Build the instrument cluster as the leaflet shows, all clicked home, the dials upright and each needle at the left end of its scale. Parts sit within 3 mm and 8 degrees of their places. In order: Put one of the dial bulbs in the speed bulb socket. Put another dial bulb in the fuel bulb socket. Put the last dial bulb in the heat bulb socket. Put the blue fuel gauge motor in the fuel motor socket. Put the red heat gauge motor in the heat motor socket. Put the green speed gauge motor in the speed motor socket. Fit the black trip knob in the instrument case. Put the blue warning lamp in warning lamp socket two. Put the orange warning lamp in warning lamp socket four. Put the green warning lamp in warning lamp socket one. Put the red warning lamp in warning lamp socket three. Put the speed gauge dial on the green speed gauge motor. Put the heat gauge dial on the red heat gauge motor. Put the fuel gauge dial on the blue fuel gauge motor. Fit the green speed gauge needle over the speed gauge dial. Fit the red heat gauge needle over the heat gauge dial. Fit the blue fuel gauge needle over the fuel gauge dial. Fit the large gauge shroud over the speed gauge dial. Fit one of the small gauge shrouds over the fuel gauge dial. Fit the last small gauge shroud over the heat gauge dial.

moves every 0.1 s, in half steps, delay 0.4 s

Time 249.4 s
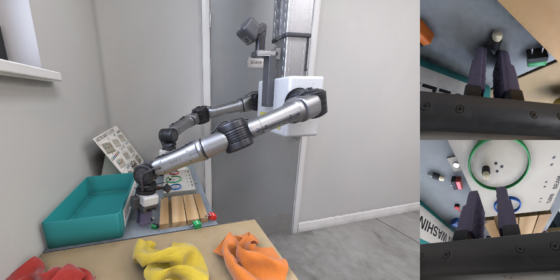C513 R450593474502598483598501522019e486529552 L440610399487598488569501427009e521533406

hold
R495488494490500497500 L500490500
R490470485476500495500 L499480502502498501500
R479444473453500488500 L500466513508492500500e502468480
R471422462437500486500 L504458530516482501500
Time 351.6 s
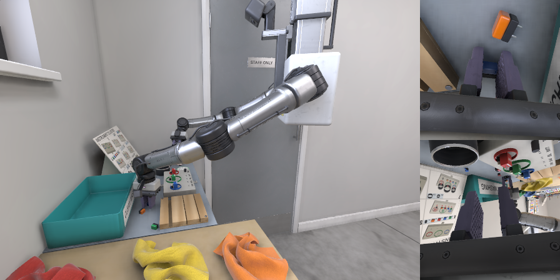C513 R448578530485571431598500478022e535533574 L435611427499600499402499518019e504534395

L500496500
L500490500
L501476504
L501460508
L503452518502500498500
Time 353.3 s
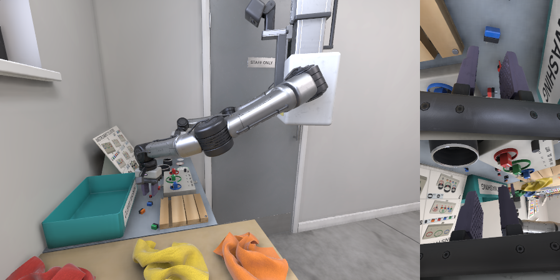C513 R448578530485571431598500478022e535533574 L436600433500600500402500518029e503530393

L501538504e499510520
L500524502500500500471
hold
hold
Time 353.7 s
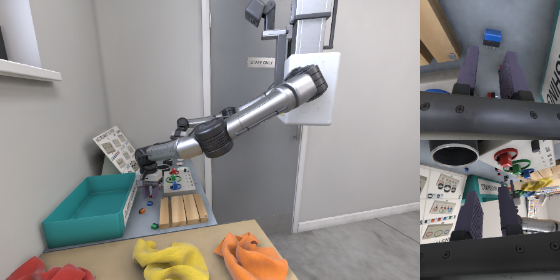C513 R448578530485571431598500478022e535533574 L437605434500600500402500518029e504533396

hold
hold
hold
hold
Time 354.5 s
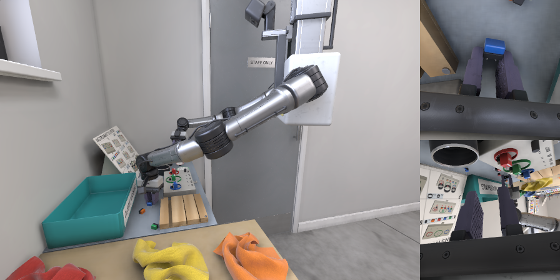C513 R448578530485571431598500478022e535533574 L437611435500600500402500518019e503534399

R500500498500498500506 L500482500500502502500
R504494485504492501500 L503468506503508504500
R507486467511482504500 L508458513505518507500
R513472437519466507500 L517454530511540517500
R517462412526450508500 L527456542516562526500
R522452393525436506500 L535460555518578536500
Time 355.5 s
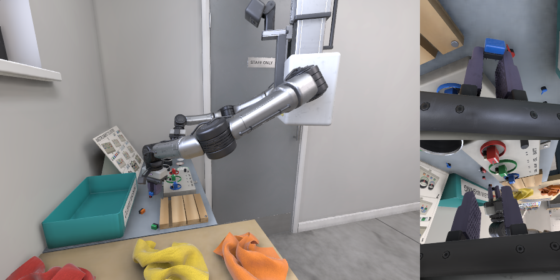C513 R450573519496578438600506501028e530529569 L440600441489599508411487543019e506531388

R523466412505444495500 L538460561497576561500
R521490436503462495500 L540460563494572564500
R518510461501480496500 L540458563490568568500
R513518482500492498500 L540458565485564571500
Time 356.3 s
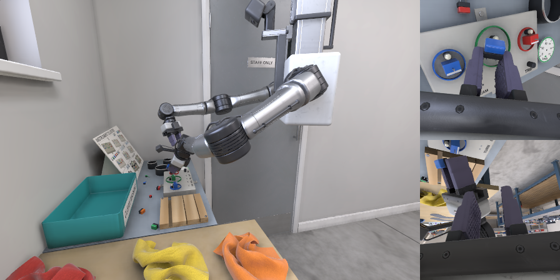C513 R460560482536587466568500573028e518513530 L455584466449574545524462589019e512530374

L500478516496508517500
hold
L498496502
hold
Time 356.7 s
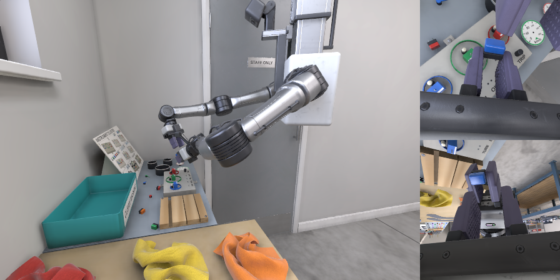C513 R461562481537586466567500574028e518514529 L462574479437552558566497575019e512532375

L500500500
R502502498
R505510495
R509518493
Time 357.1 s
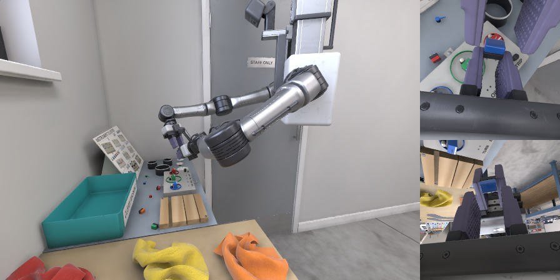C513 R461562481537586466567500574028e518514529 L462572480436550558568500574019e512532376

R509520493
R505516493500500500471
R502510498
hold
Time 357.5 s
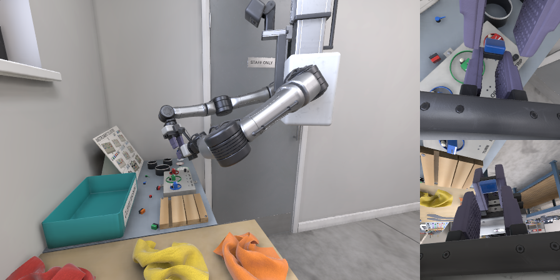C513 R461562481537586466567500574028e518515529 L462572480436550558567500574019e512532376

hold
hold
hold
hold
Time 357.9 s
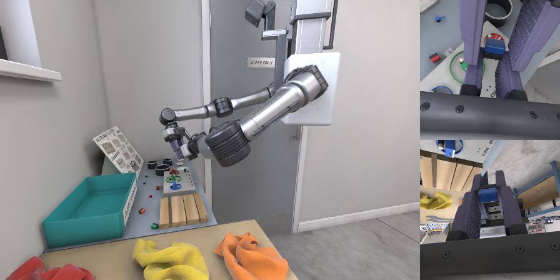C513 R462566480537586466568500574020e519517529 L462572480436550558567500574019e512532376

hold
L500500500500500500510
hold
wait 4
L503500495
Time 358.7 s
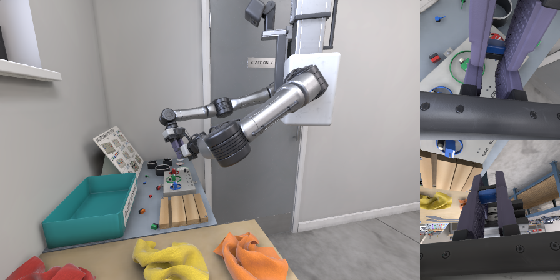C513 R462566480537586466568500574018e519517530 L462572480436550558567500574019e512532376

L511500490
L516504473497500496500
L519510453495498491500
R503506495501494504500 L501520429489496479500
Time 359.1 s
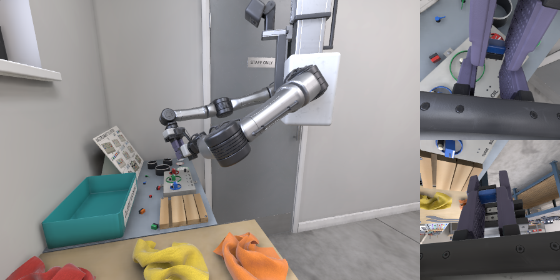C513 R462566480537586466568500574018e519517530 L462572480436550558567500574029e512532376

R507516493502486512500 L472534409482492464500e493432465
R514534488502468524500 L444544395477488453500e477416481
R522556483504448538500e507526531 L430548389472484448500e471416496
R531574477509430545500 L430550385469482446500
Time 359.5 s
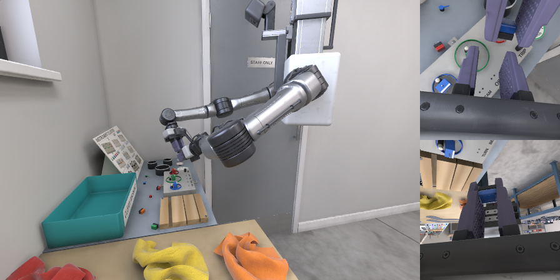C513 R463566479537587467567501575018e519517530 L465575471439557555566498575029e515529369

R535580474514422549500 L434548385468480448500
R532578473517422544500 L434546385466478449500
R531574475518426536500 L434544389464478451500
R524566482516442526500 L438544396467480455500
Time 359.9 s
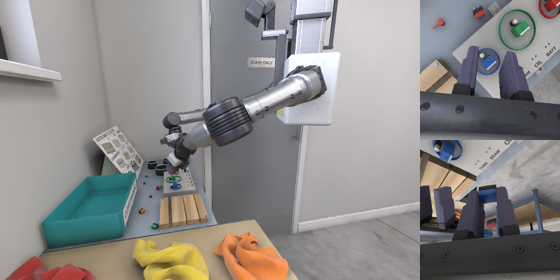C513 R467577476524595480537510592018e520522534 L452584449459583537556491582029e510513367

R515552490510466515500 L446544409470482460500
R506536497505484507500 L462540435475486471500
R502522500 L481530467486492486500
R500512500 L496520488493498495500
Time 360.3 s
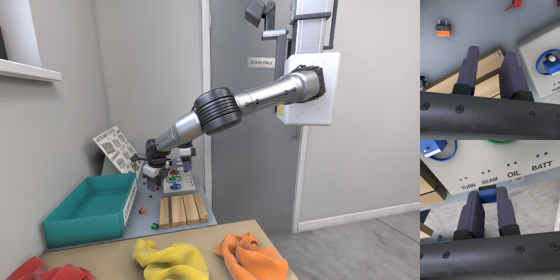C513 R473590472505600497488504599018e522527534 L440592428483597514542494590029e505511373

L501510496498500498500
hold
hold
hold
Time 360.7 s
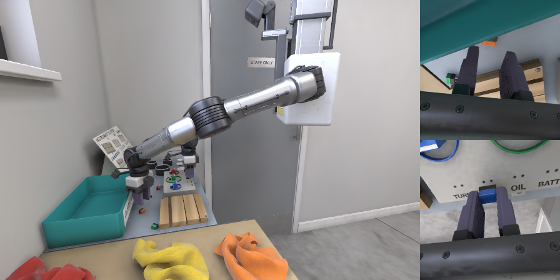C513 R474597471500600501477499597018e524530532 L434599416499600501534500594029e501516385

hold
hold
R500502500
R500506500
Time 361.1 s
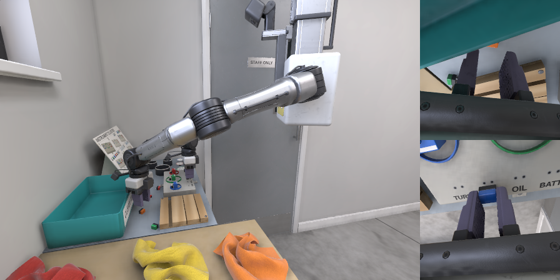C513 R474598471500600500478500597018e524530532 L434600416500600500535500594029e500517386

R502510500
R502512500
R500512500
R500512500
R500512500
R502512500
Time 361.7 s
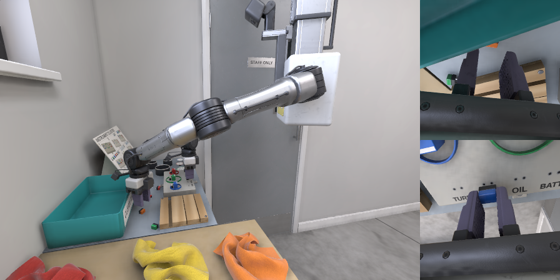C513 R474599471500600500478500597018e524531531 L434600416500600500535500594029e500517386

R502516502
R505518503
R507520503
R507520505502500498500
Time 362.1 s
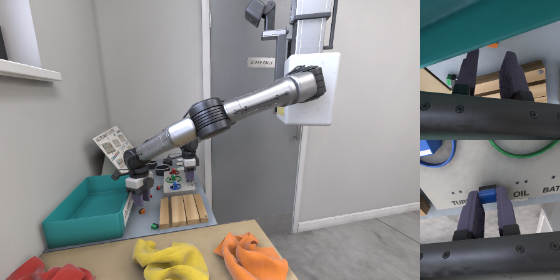C513 R474601471500600500478500597018e525532530 L434600416500600500534500594029e500517386

R509522505
R511528506
R513532506
R513536508e505510495
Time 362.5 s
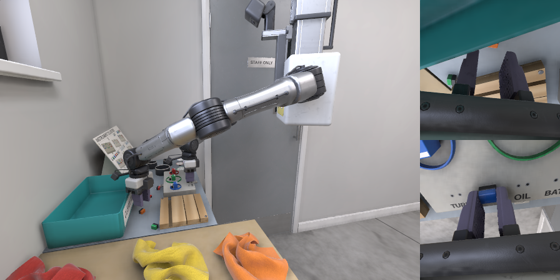C513 R474602471499600500477500597018e525532530 L433600416500600500534500594029e500517386

R504502499500500500500
hold
hold
hold
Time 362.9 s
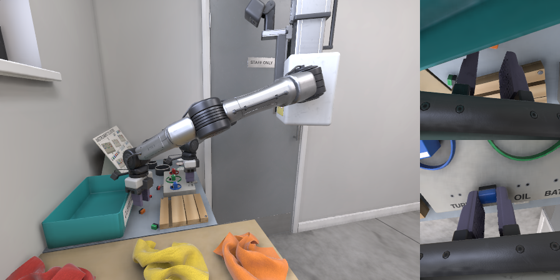C513 R474602471499600500477500597018e525532531 L433600416500600500534500594029e500517386

hold
R504502501500500498500 L502502500
R504502501500500498510
L502496500
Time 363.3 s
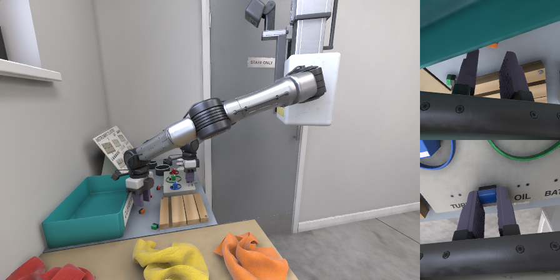C513 R474602471499600500477500597018e525532531 L434600416500600500535500594029e500517386

L504496499
R502500500 L508504499
L512520496
L514544496
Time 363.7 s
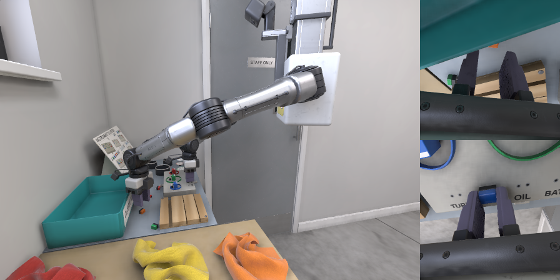C513 R474602471499600500477500597019e525532531 L434600416500600500534500594029e500517386

L514558496
L508550499
L502532500500498500471
hold
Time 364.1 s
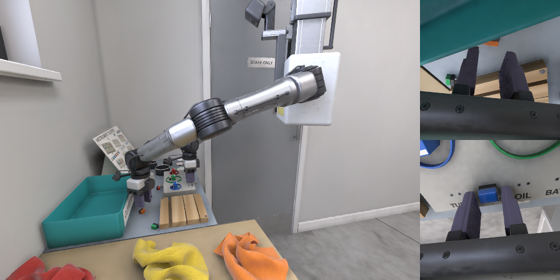C513 R474602471500600500477500597028e525532531 L435602415500600500534500594029e501517385

hold
hold
L500500500
hold
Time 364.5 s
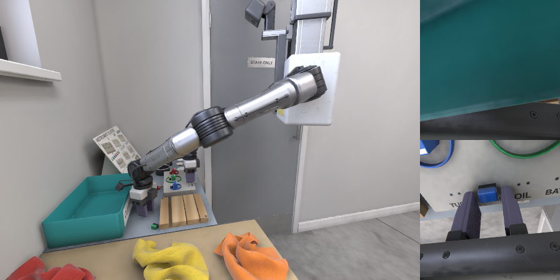C513 R475602471500600500478500597028e525532531 L437611415500600500534500594027e502523388

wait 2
R500490500 L500488500
R503478504 L500474500500502500500
R505464519 L498456502500514500500
R508462537 L499452504500528500500
R510472549 L500462512500556500500e493472491
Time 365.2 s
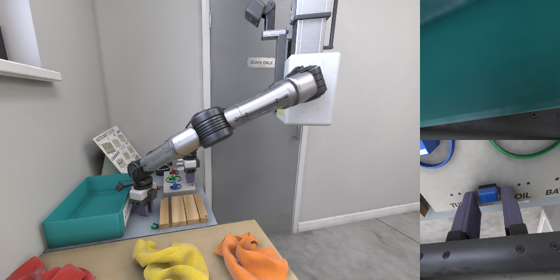C513 R475602471500600500477500597028e525532531 L437611415500600500534500594019e502523388

R511486545 L500482516500580498500e494484503
R508496527 L501494520500598498500e497494509
L501502518500600500500e496502511
L500510514500588500500
